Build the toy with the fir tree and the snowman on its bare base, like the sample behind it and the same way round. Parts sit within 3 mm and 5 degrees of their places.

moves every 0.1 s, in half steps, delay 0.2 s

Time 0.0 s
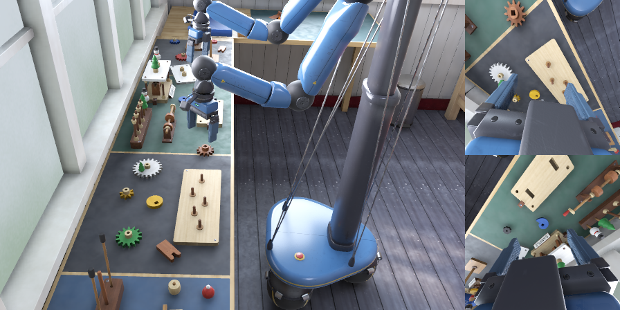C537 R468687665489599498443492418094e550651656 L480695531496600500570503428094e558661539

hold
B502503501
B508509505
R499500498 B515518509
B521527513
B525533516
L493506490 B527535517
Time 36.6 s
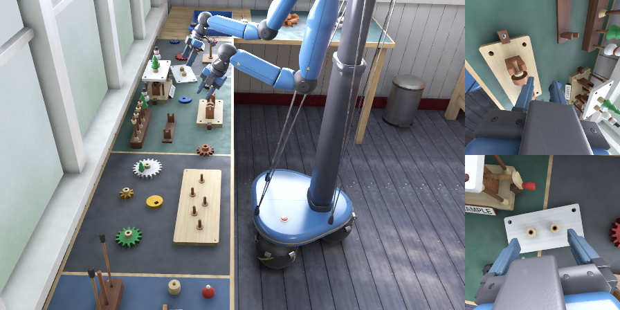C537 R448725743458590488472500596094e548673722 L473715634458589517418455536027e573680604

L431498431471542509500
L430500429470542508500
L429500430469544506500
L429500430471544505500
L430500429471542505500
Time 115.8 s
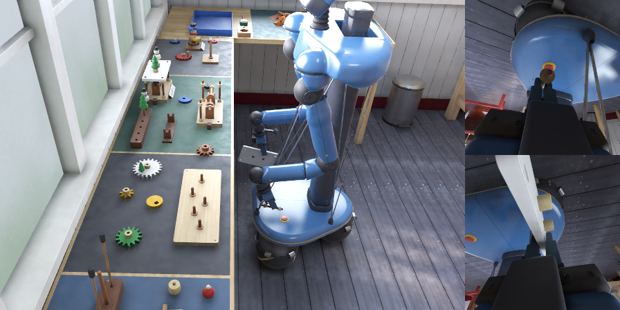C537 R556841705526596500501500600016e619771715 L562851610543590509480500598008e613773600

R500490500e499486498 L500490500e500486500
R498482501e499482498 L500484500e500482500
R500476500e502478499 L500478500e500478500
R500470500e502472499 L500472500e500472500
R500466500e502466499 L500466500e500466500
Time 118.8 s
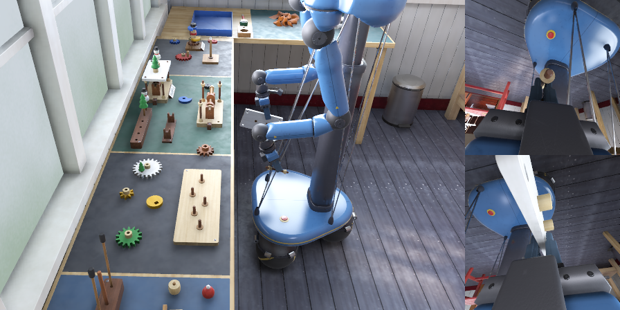C537 R556782705526596500501500600016e619714714 L562792610543590509480500598008e613716599

R500458500e502460499 L500460500e500460500
R500460500e502460499 L500460500e500460500
R500460500e502460499 L500460500e500460500
R500458500e502460499 L500460500e500460500
R500456500e500460500 L500458500e500460500
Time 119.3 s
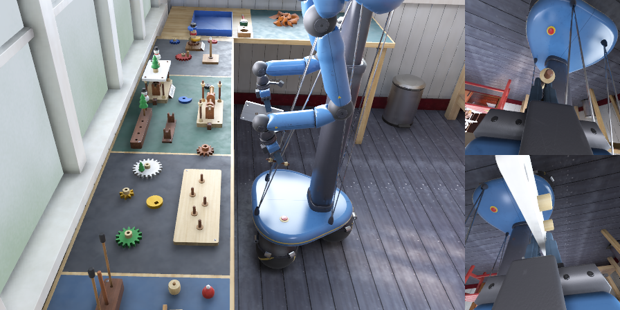C537 R556771705526596500501500600016e619703714 L562781610543590509480500598008e613705599

R500460500e500460500 L500460500e500460500
R500462500e500460500 L500462500e500460500
R500460500e500460500 L500460500e500460500
R500458500e502460499 L500458500e500460500
R500460500e500460500 L500460500e500460500
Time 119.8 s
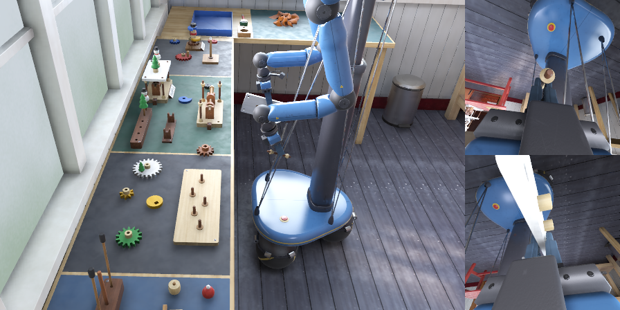C537 R556759705526596500501500600016e619692714 L562770610543590509480500598008e613694599

R500458500e500460500 L500460500e500460500
R500456500e500460500 L500460500e500460500
R500458500e500460500 L500460500e502460499
R500464500e500460500 L500462500e500460500
R500468500e499460498 L500468500e498460501
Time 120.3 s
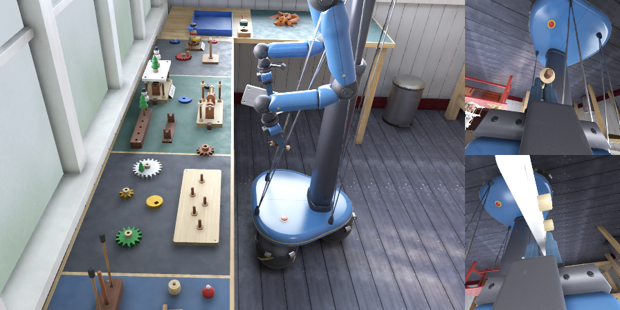C537 R556748705526596500501500600016e619681714 L562758610543590509480500598008e613683599

R500474500e499464498 L500476500e498464501
R500482500e500476500 L500482500e500476500
R500486500e500488500 L500488500e503488501
L500494500
hold
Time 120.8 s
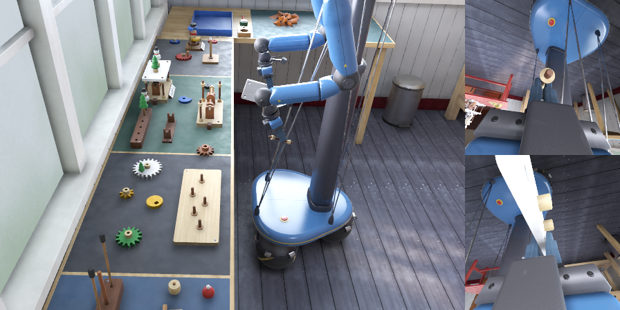C537 R556741705526596500501500600016e619671714 L562751610543590509480500598008e612673599

R500498500
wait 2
R504506509508496503500 L490494511506508508500
R510514522517492503500 L478488524510516515500
R511520532524490504500 L468482535513522523500
R510524540528488507500 L461478543517526525500
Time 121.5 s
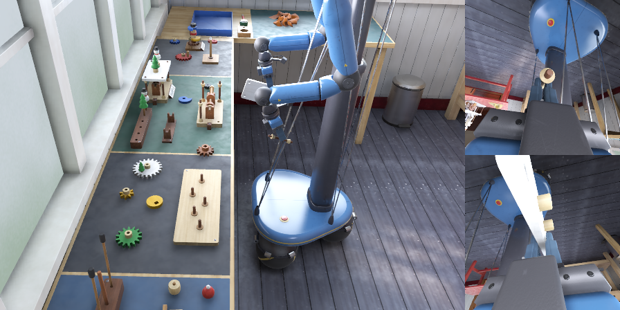C537 R556741705526597502500498600016e619670715 L561751611541591509483498598008e613673599

R509524542528488509500 L457476545517528527500
R505520547531488509500 L455474541515530531500
R500516547531488509500 L454472538515530531500
R498514547532490511500 L449468533515530531500
R494510547532494511500 L441462526513528532500
